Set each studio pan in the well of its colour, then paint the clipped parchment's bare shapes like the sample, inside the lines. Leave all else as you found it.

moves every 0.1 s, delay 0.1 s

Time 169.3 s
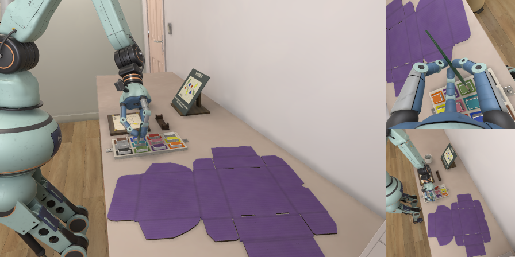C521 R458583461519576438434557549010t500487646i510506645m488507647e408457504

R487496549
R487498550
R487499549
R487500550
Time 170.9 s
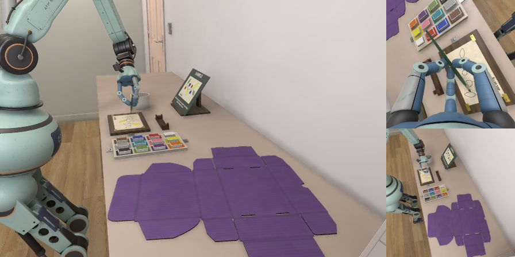C521 R437584538520576438434557549010t500487646i510506645m488507647e399462542

R500505502
R500503500
hold
hold
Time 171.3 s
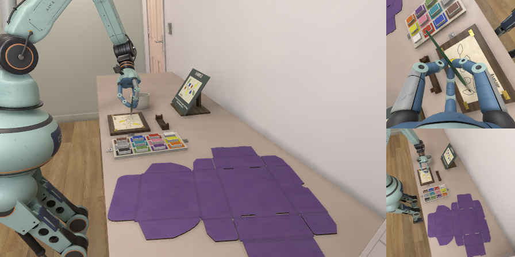C521 R437586539519576438434557549010t500487646i510506645m488507647e399463543

hold
R501502499
R501504499
R500503499
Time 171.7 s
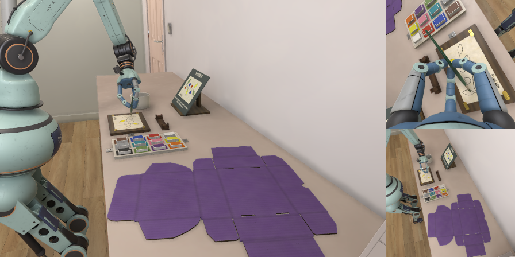C521 R437587539519576438434557549010t500487646i510506645m488507647e400464544

hold
R500501500
hold
hold
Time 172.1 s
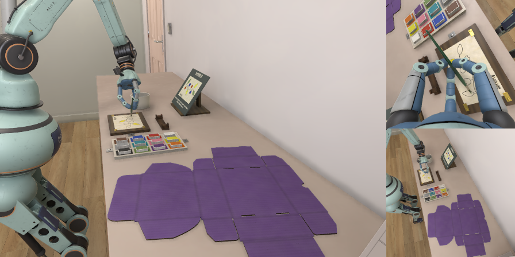C521 R437588539519576438434557549010t500487646i510506645m488507647e400464544

hold
R505500500
R509500500
R510500501
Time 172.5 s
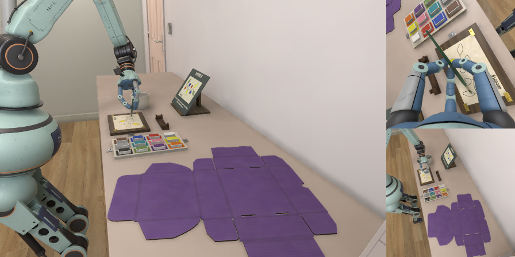C521 R439588539519576438434557550010t500487646i510506645m488507647e401464544

R508500501
R503500502
R497500502
R493500501
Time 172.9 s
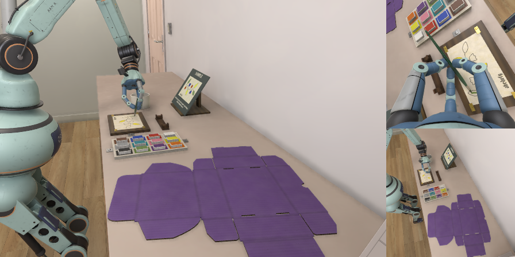C521 R441588540519576438434557550010t500487646i510506645m489507646e401465544

R492500500
R493500500
R494500500
R495500499
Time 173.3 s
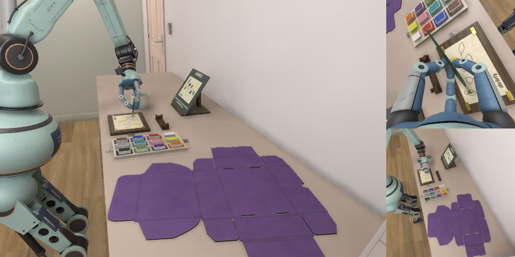C521 R438588540520576438434557549010t500487646i510506645m488507647e400464544

R496500499
R497500499
R497500500
R499500500
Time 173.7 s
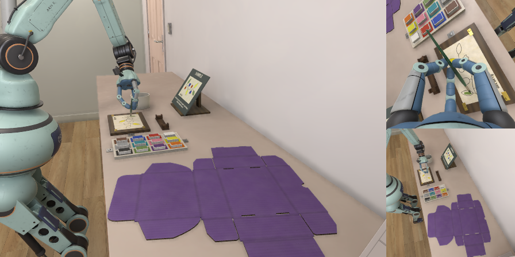C521 R436588539520576438434557549010t500487646i510506645m488507647e399464544

R501500499
R503500497
R504500497
R506500497
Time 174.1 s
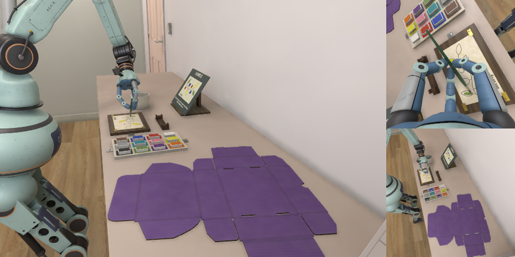C521 R437588539519576438434557549010t500487646i510506645m488507646e400464543

R507500498
R507500500
R506500501
R506500501
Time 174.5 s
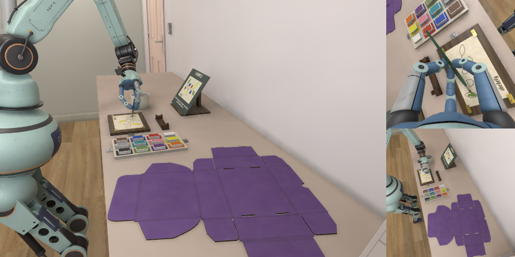C521 R440588538519576438434557550010t500487646i510506645m489507646e401464543

R506500502
R506500503
R506500503
hold
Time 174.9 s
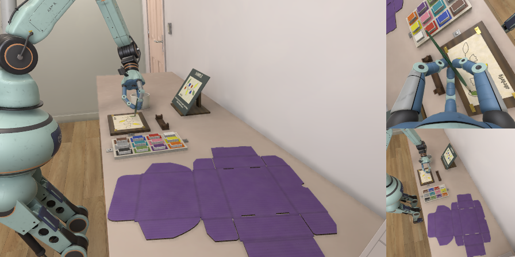C521 R442588539519576438434557550010t500487646i510506645m489507646e402465543

R500500501
R497500502
R495500503
R494500503
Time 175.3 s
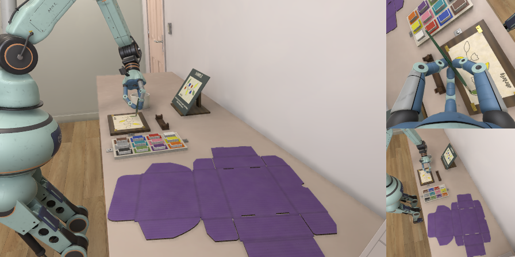C521 R442588540519576438434557549010t500487646i510506645m489507647e402465544

R494500502
R494501501
R494501500
R495500500
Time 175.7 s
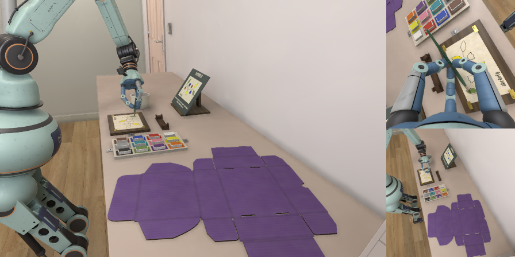C521 R439588541520576438434557549010t500487646i510506645m488507646e401465544

R495499500
R494500498
R494500497
R497497499
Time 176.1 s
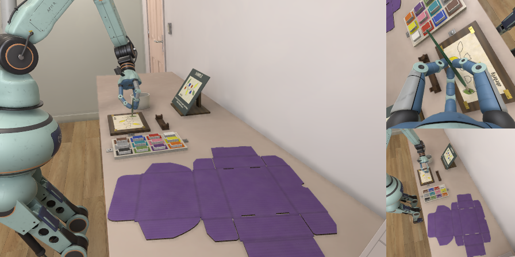C521 R437588540520576438434557549009t500487646i510506645m488507647e400464544

R499494501
hold
hold
R500500500
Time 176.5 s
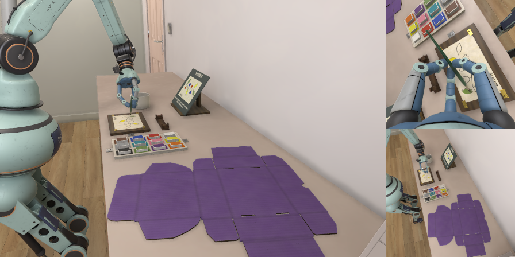C521 R436586540520576438434557549009t500487646i510506645m488507647e399463544

hold
R500499500
R500493501
R500486503
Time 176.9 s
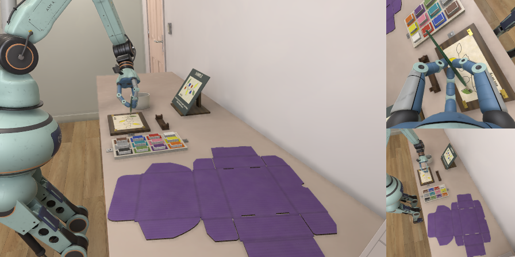C521 R436586540519576438434557549009t500487646i510506645m488507647e398462543

R500475511498500500500
R501467521496500499500
R501470534495500499500
R502477545495500499500
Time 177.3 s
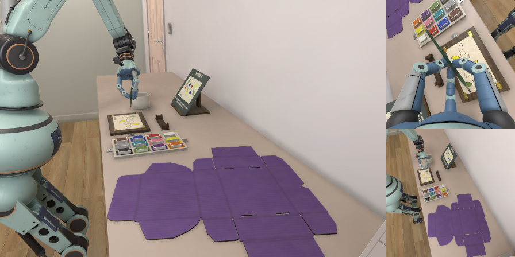C521 R437574547520574436435559547009t500487646i510506645m488507647e394460544

R503485552495500499500
R503492553495500499500
R502497554495500498500
R503500555495500498500
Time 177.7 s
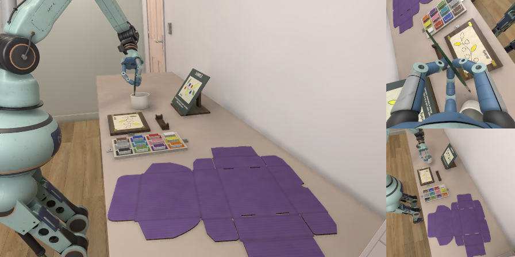C521 R438568569521569430436564543009t500487646i510506645m488507647e394470557

R503506551495500499500
R503512546496499499500
R502522528498499499500
R501529510
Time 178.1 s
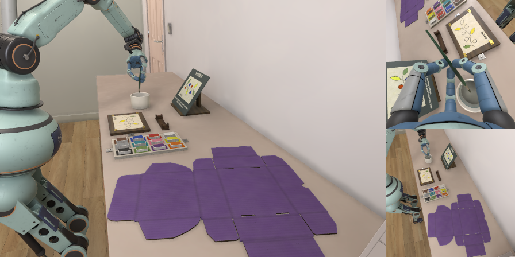C521 R439571590523563426437567538009t500487646i510506645m488507647e395486570

R500524500
R500515499
R500507499
hold
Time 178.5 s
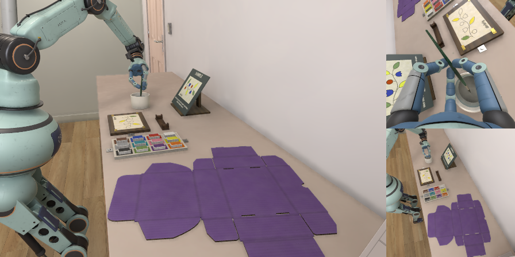C521 R439580591523563426437568538009t500487646i510506645m488507647e396490572

hold
R500500500
R500499500
R500494500
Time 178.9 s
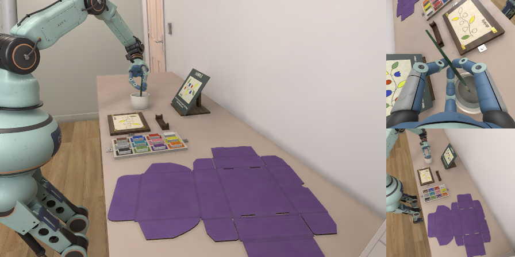C521 R439580590523563426437568538009t500487646i510506645m488507647e396490572

R500486499
R501476495
R502470487
R505477470501500500500
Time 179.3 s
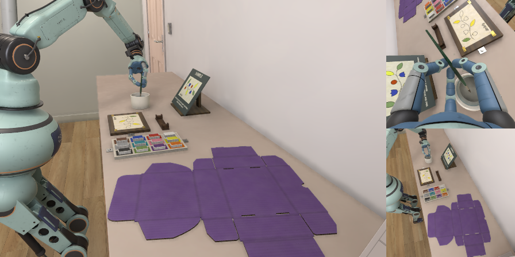C521 R439573589523563426437568538009t500487646i510506645m488507647e395483568

R509489455
R511495447502500501500
R511498446
R510499447502501501500
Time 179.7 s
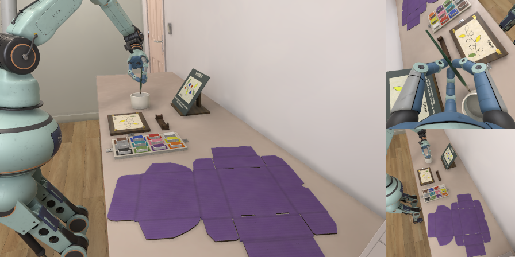C521 R443568570523566428436566540009t500487646i510506645m488507647e396470555

R510500448
R510500447502500500500
R510501447
R510501447501500501500
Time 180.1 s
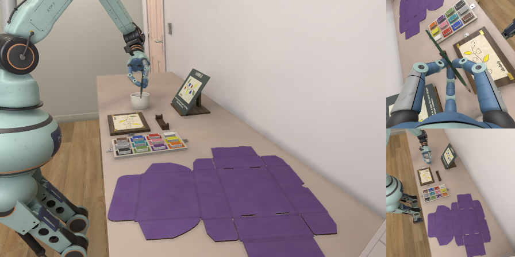C521 R447568546522568430436564542009t500487646i510506645m488507647e398461542

R510501449502500501500
R510500447
R509500448501500500500
R510501447502500501500
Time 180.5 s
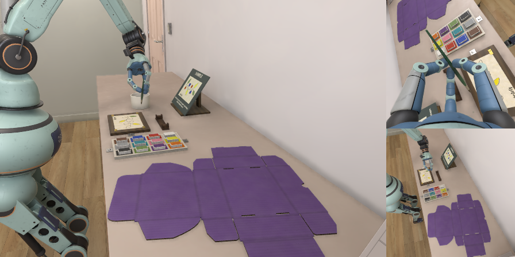C521 R452569524521570432435563544009t500487646i510506645m488507647e398456530

R510501448
R510501447501500500500
R510501448502500500500
R511501447
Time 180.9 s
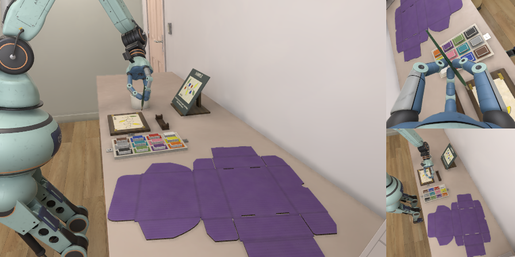C521 R456570501520572434435561546009t500487646i510506645m488507647e398453519

R510502448501500500500
R510505448501500500500
R510507449502500500500
R511511449
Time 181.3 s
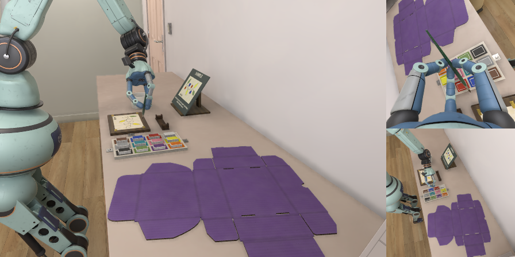C521 R460571478520574436434559548009t500487646i510506645m488507647e401452509

R510515452501499500500
R508519462
R506520472501500500500
R504519484
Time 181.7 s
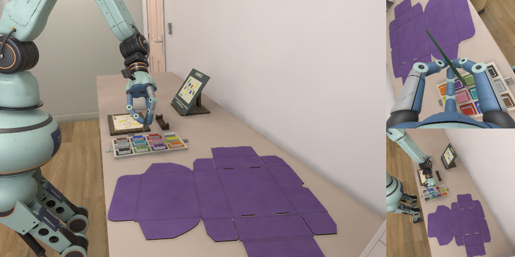C521 R464578459519576438434557549009t500487646i510506645m488507647e408457502

R503515492
R501510497
R500507499
R500505500
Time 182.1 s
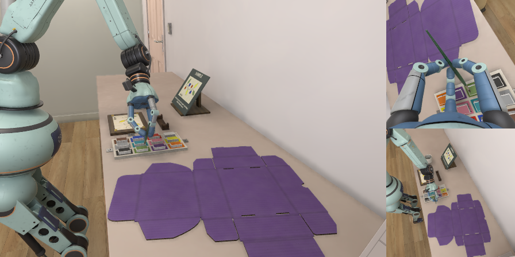C521 R465584456519576438434557549009t500487646i510506645m488507647e412460500

R500504500
R500503500
R500502500
R500502500
